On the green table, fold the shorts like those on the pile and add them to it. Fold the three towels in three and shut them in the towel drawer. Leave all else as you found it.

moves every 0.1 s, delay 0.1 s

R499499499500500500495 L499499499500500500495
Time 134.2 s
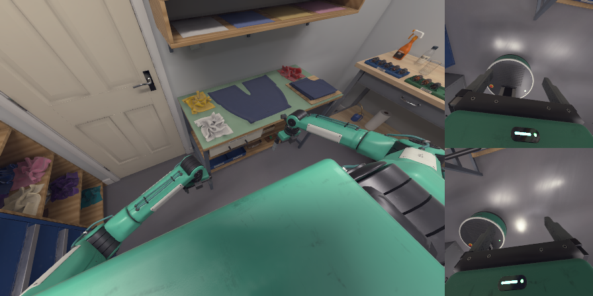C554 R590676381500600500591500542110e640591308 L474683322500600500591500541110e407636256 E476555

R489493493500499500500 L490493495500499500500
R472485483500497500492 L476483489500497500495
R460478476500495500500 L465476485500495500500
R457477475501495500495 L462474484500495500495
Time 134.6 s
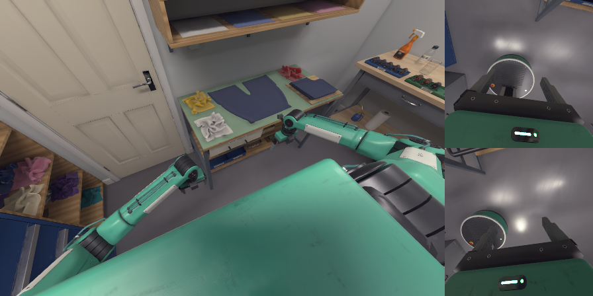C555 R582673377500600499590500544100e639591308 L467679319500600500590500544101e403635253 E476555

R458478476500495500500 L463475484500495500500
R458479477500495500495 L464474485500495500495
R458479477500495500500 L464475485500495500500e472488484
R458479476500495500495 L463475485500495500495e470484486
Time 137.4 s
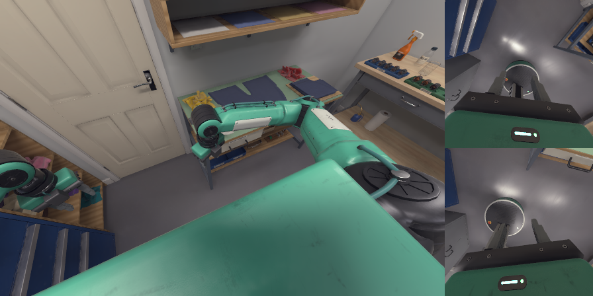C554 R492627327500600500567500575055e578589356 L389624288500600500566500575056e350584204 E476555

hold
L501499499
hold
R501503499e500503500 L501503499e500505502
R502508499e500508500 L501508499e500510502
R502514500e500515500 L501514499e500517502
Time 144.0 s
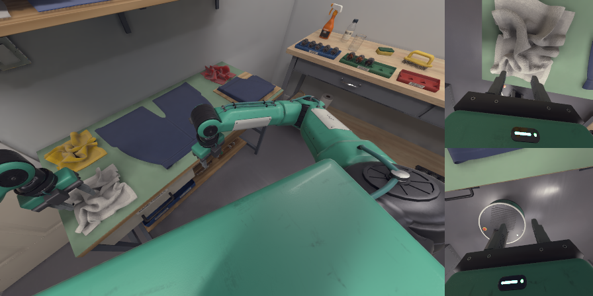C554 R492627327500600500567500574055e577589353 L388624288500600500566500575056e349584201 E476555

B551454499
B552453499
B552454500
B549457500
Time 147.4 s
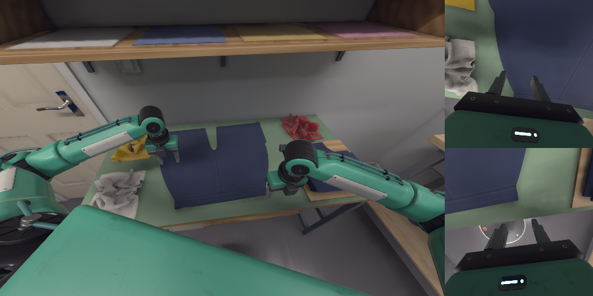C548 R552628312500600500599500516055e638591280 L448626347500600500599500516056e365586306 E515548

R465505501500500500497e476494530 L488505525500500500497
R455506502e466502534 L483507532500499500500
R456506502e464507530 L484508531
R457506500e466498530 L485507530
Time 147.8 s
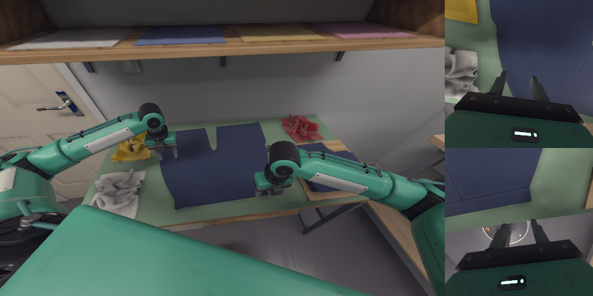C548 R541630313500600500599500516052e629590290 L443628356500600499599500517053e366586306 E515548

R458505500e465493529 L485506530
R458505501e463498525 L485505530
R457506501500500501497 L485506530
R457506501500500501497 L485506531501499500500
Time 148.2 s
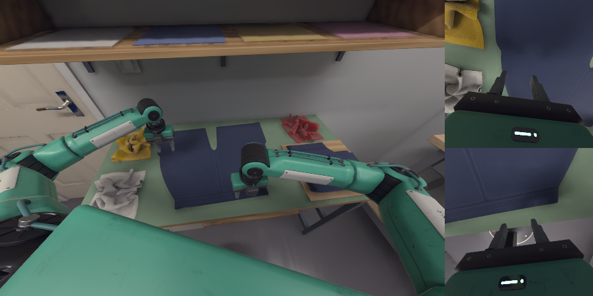C548 R522633313500600500599500516052e613589302 L437632369500600500599500517053e367587308 E515548

R458505501 L485506530501499500497
R458505501 L486506530
R458506501 L486506530
R458506501501499500500 L485506530500499501500
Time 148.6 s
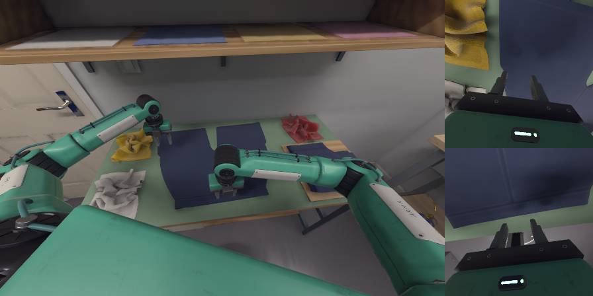C548 R504636314500600500599500516049e596593309 L430635383501600500598499518050e370588311 E515548

R458506501 L485507530
R457505501 L485506530
R458505501500500501497e459499506 L485506530501500500497
R459505501e460499504 L485505530501499500500
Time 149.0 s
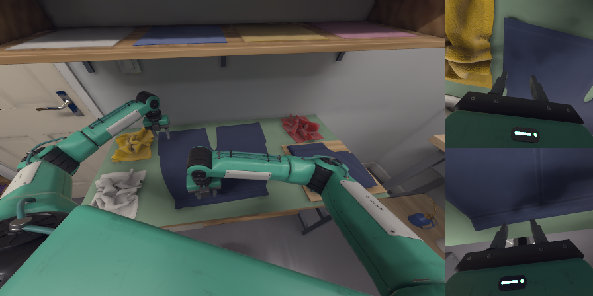C548 R485639315501600500599499516049e577595312 L424638396500600499598500519050e376590316 E515548

R458506501 L486506530
R458506501 L486506530
R461505501 L487505528
R476502500 L492503517
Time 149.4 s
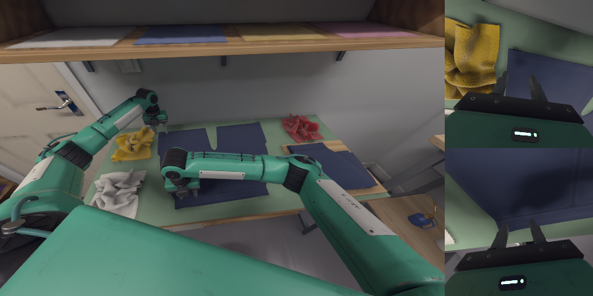C548 R467641315500600500599500516046e560595312 L417641409501600499598500520047e383590322 E515548

R493500499
hold
hold
L500498499
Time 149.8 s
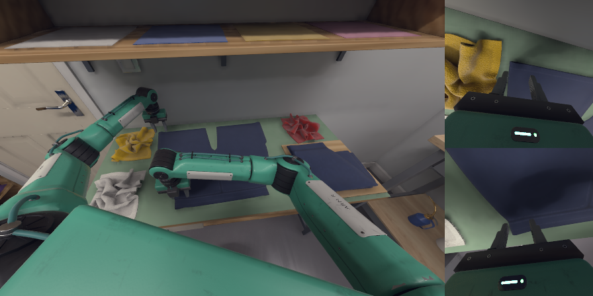C548 R461642316500600500599500516046e554595312 L415642414500600500598500520047e386590325 E515548

hold
hold
L501497499
hold
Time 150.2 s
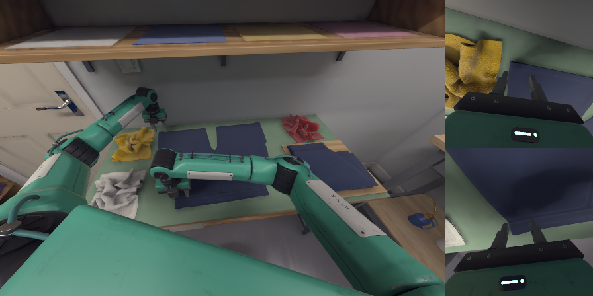C548 R461642316500600500599500516046e554595312 L415642414500600500598500520047e386590325 E515548

R501499499
L501499499
hold
R502502497 L502501498500499500500
R503507494 L504506496
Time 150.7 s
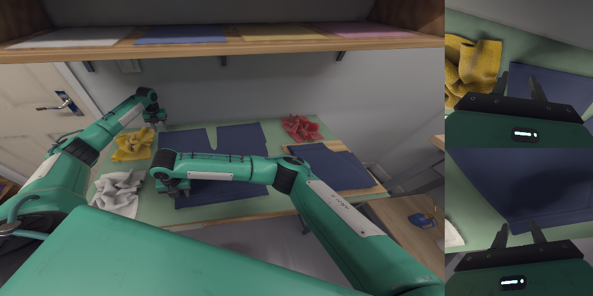C548 R461642316500600500599500516046e554595312 L415642414500600500598500520047e386590325 E515548

R503510492 L505510495500499500500
R503510493 L504510496
R502510495 L503509497500499500500
R501509497 L502508498
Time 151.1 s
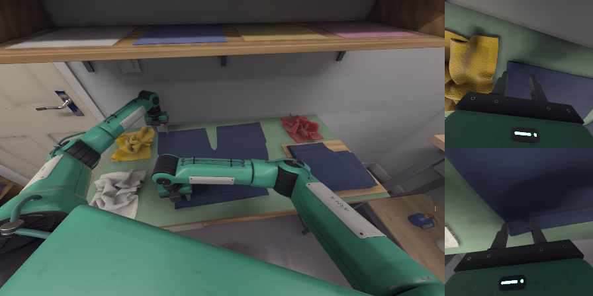C548 R462647313500600500599500516046e555597311 L416647413500600500598500521047e386592324 E515548

R501507499 L501507499
R501506499 L500506499
R500504499 L500504498
R500502499 L501501498
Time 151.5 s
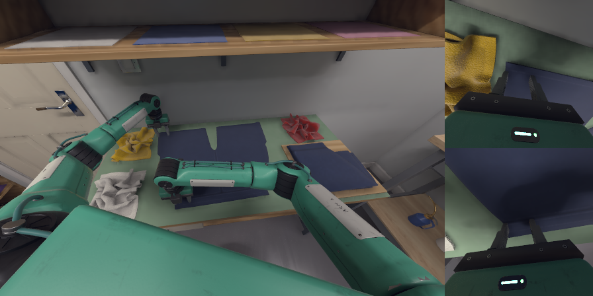C548 R462650313500600500599500516046e555599310 L416650413500600500598500522047e387593324 E515548

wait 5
L501499498
hold
hold
hold
R500502499 L501500499
R500503499 L501502499
R501504499 L501503499
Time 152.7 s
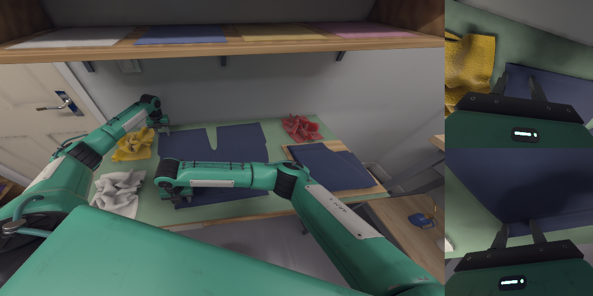C548 R462650313500600500599500516047e555599310 L417650413500600500598500522046e386594324 E515548

R500505499 L501504499
R500506499
hold
hold
R501504499500500500490 L502502499500500501492
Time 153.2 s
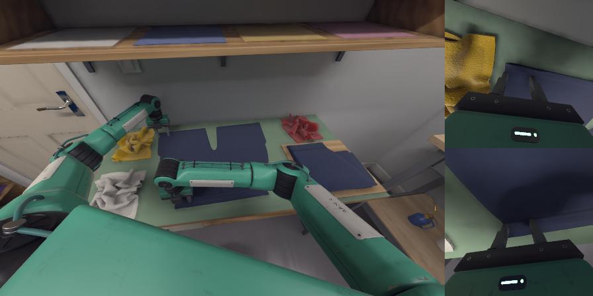C548 R462651314500600501599500516047e555599311 L416651414501600500598499522046e387594325 E515548

R502502499500500500490 L503501499500500501490
R504502499500500500496 L503500499
R505502499500500500490 L503500499500500500490
R505502499 L504501499500500500490
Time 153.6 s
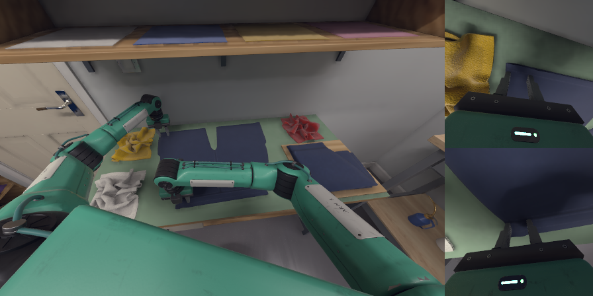C548 R462650314500600501599500517034e555599310 L417650413500600500598500522037e387594325 E515548

R504502500500500500493 L504501499500500500495
R505502500 L505501499
R505502500499500500494 L504501500500500500493
R505502500 L505501500
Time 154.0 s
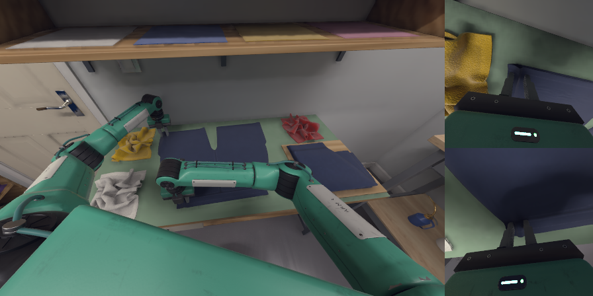C548 R463650314500600501599500517021e557599311 L418650413500600500598500522022e388594325 E515548

R505502500500500499494 L504501500500500500494
R505502500e502497501 L505501499
R505502499500500500497e503498501 L504501499500500500497
R505502499 L505501500
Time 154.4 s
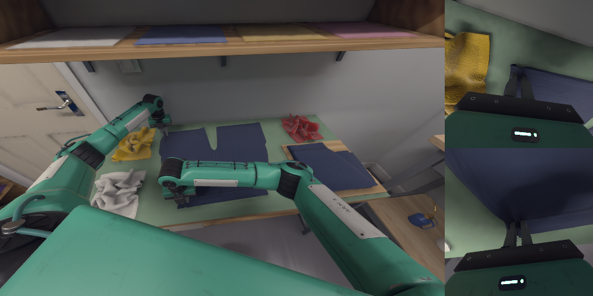C548 R465650314500600500599500517010e558599311 L419651414500600500598500522010e388594325 E515548

R505502500500500499495 L506501500
R505502500500500499495 L506501500
R505502499 L505501500
hold
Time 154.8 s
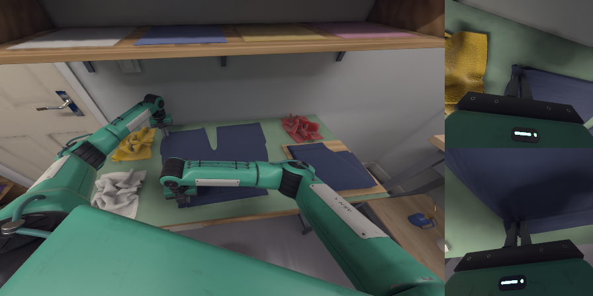C548 R466650314499600500599500517008e559599311 L421651414499600500598501522005e389595326 E515548

hold
hold
R504496499 L505493500501501499500
R504490500 L506485500502501500500
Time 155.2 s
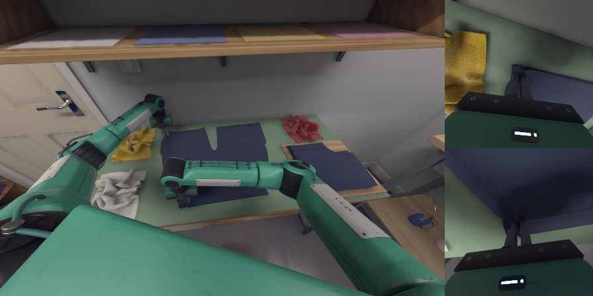C548 R466650314499600500599501517008e560599311 L421650414499600500598501522005e389594326 E515548

R504486499 L506479500503500500495e496492501
R503484498 L507478499503500500500
R503485498 L507478499503500500500
R503487499 L508479500502500501500
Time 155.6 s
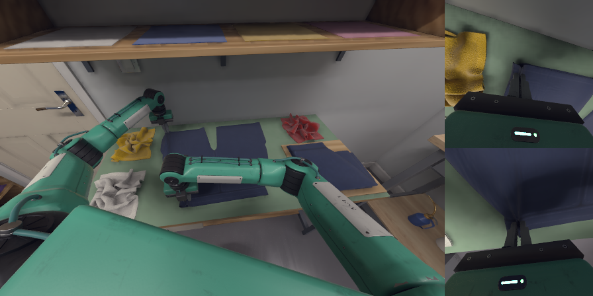C548 R467645314500600500599500517008e560597312 L424642414499600504598500521002e387592326 E515548

R504488500 L510479501503500501500
R505489500 L513479502503500500500
R505489499 L516479501503501501500
R505489499 L519479501503501501500
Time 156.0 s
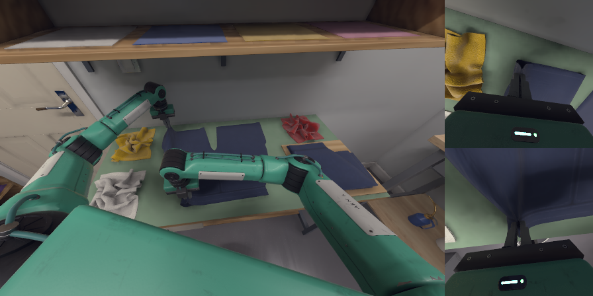C548 R469640314500600500599500517008e561595313 L428634415499600508598500521002e388590327 E515548

R506489499 L522479502504501501500
R506490500 L523479502503501500500
R506491500 L526479502503501501500
R507492500 L529478503504501501500
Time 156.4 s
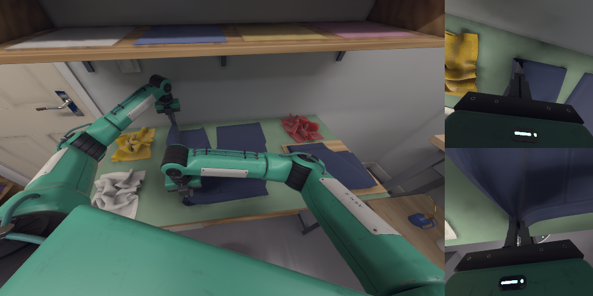C548 R471636315500600500599500517008e563593313 L437626416498599512598500520002e391588330 E515548

R508492500 L531479503504501501500
R507492500 L530480503503501500500
R505495499 L520487502502501500500
R502498499
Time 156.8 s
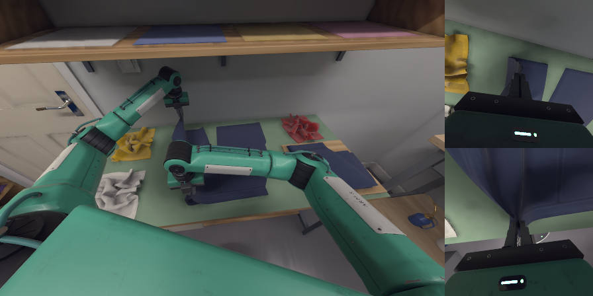C548 R474633315500600500599500517008e565592314 L449617418497599517598500519002e397587334 E515548

hold
hold
hold
hold
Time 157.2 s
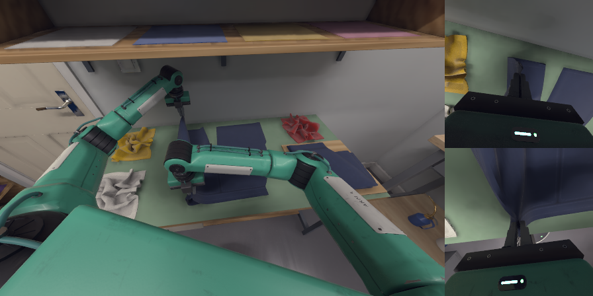C548 R474633315500600500599500517008e566592314 L450617418497598517598499518002e398587335 E515548

R502499498
L502499498
R501499498
hold
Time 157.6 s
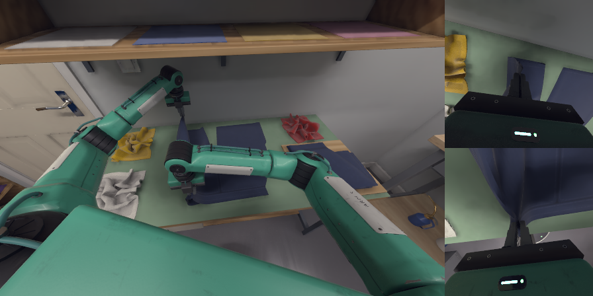C548 R474633315500600500599500517008e566592314 L450617418497598517598500518002e398587335 E515548

L500498499
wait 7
R499504498 L488510497498499500500e494500496
R498508498 L475522495497499500500
R496511498 L469527494496499499500
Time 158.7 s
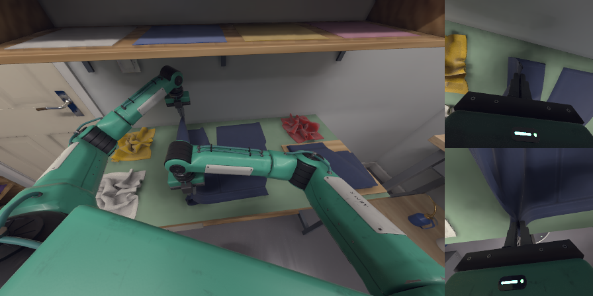C548 R474634315500600500599500517008e566592314 L448619418497599516598500519002e397587335 E515548

R496510498 L471525494496499499500
R496510498 L475523495496499500500
R496510498 L476523495496499500500
R495510498 L478521495496499499500
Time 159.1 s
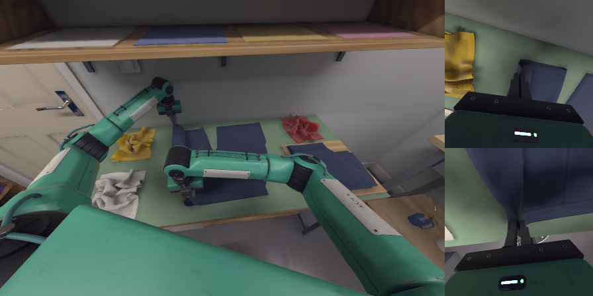C548 R472638314500600500599500517008e565594313 L436631416498599510598500520002e391590330 E515548

R495510498 L479520495497499499500
R493511498 L481519496497499500500
R492512497e492502499 L482519496
R491512497 L484518496498500500500
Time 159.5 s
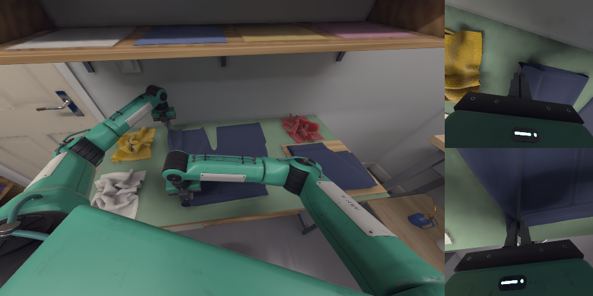C548 R469643314500600500599500517008e562597312 L427640414499600505598500522002e389592327 E515548

R491511497 L485517496498500499500
R491509497 L487513497498500499500
R493506498500500500510 L491508497498500500513
R495502498500500500508 L494504497
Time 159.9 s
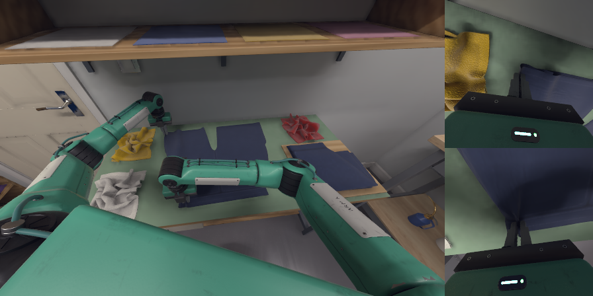C548 R465648313500600500599500517008e558598311 L420648413500600501598499522002e387593325 E515548

R497500498500500500514 L497501498499500500518
R498499499 L497498499500500500500
R498499499500500500529 L498498498500500500515
R497499498 L498499498
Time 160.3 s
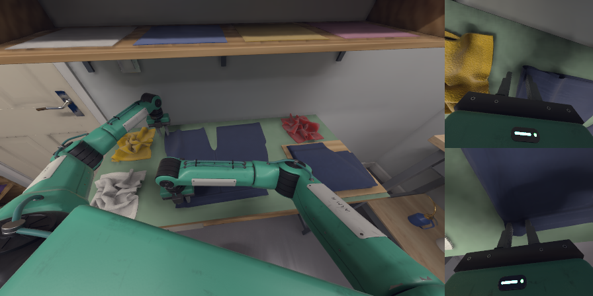C548 R463649313500600500599500517031e556598311 L418649413500600500598500522031e387593324 E515548

R496499498 L498498498
R495497498 L495496498
R494494497 L493494497
R492491496 L491491497
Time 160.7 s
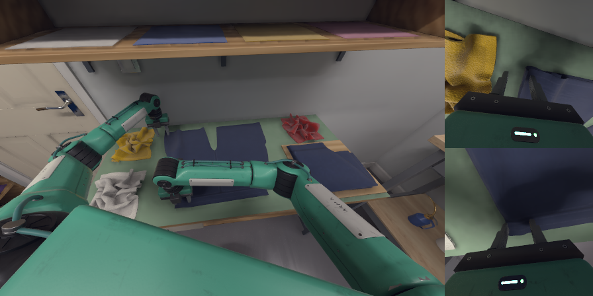C548 R462649313500600500599500517046e554598310 L416649413500600500598500522046e386593324 E515548

R491490496 L490489497
R493493497 L493491498
hold
hold
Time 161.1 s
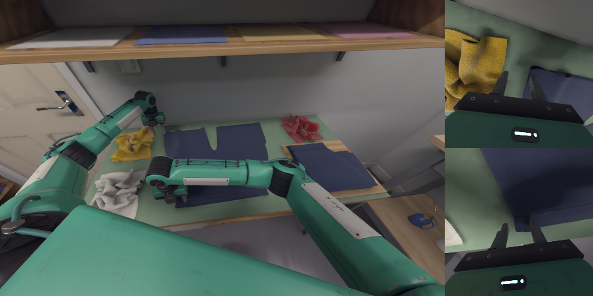C548 R458646312501600500599500517046e551597311 L412646412500600500598500522046e384592323 E515548

hold
R501499499
hold
R501500499501501499494 L503500499501500500494
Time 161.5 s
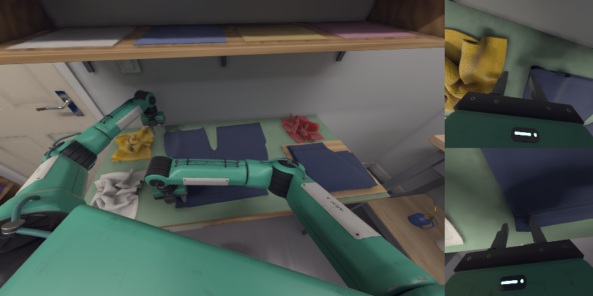C548 R458646312500600500599500517046e551597311 L412645412500600500598500522046e384592323 E515548

R501501499501501497500 L509502499501500498500
R501501499501501496500e493492502 L510502499
Re495485506
Re498480508 Le501498502
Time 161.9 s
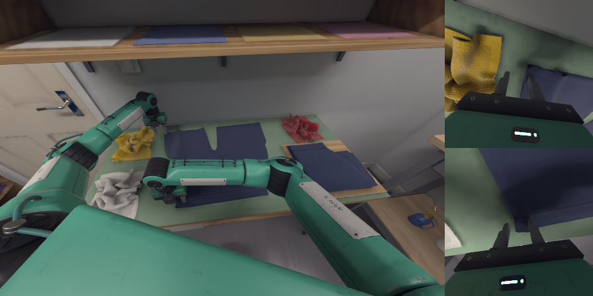C548 R458646312504600501599495515040e549595311 L415647412502600500598498522040e384593323 E515548

R500499499500500500494e499481507 L501499499500500499494
R501500499500500498500e495486504 L503500499501500498500
R502502499501501496500 L506504499501500497500
R501503499501501496500 L504506499
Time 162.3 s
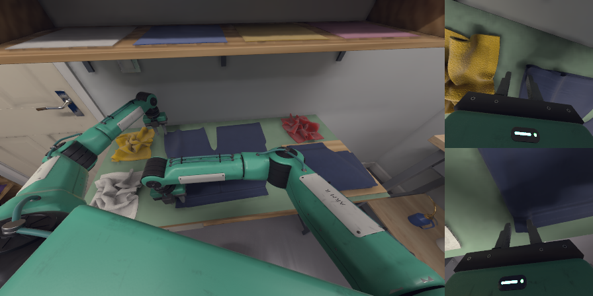C548 R458647312507600501599493515034e548588314 L416647412504600501597496522034e384592323 E515548

R501503499500501498500 L502507499
R501503499500501499500 L501505499
R502502499500501499500 L501504499
R501502498 L501502499
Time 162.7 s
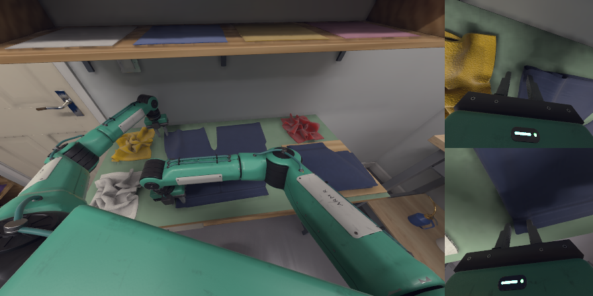C548 R458648312510599502599490514034e546588313 L417650412505600501597494522034e385593323 E515548

R501502499 L502500499
R500502499 L504500499
R501502499 L506499500
R501502499 L507499500500500499500
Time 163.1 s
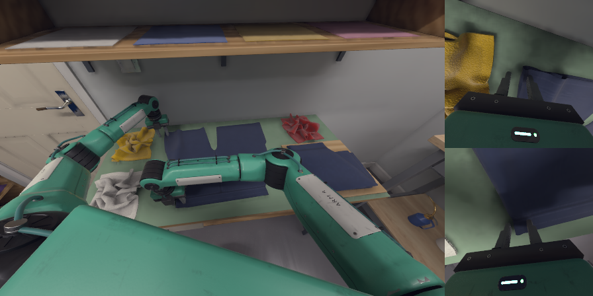C548 R458649312511599501599489513034e546588313 L417651413505600501597494522034e385594323 E515548

R501502499 L509499500
L510499500
R501501499 L512499501
L513499501
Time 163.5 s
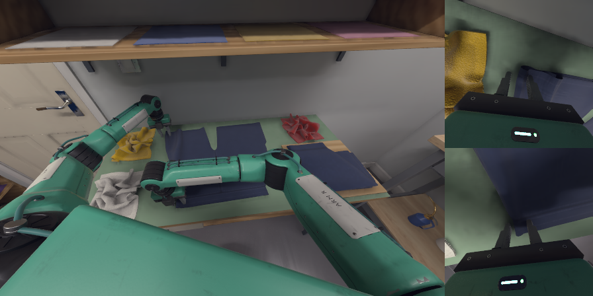C548 R459650312511599501599489513034e546589313 L421651413506600501597494522034e387594324 E515548

L512499501
L508499500501500499500
hold
hold
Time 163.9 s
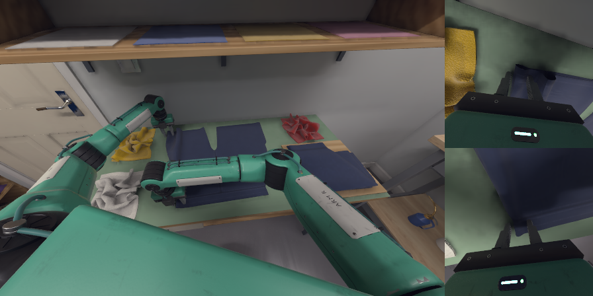C548 R458650312510599501599490513035e546589313 L425651414507600502597493522034e389595325 E515548

hold
R502500499500500500495 L502500499500500500495
R503500499500500500490 L503500499500500500490
R504500499 L503500500
R503500499501500500492 L504500500500500499493
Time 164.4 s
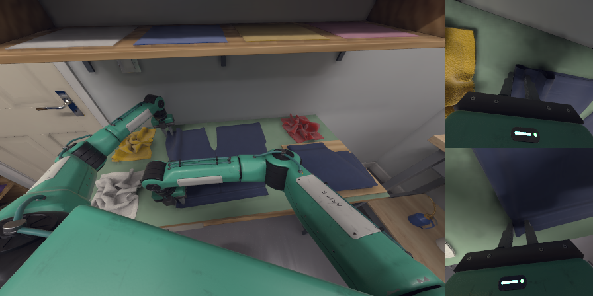C548 R459651312510599501599490513025e546589313 L425651414507600502597493522025e389595325 E515548

R503500500
R503500500500500500497 L503500499500500499496
R504500500 L504500499
R504500499500500500494 L504500500500500499495
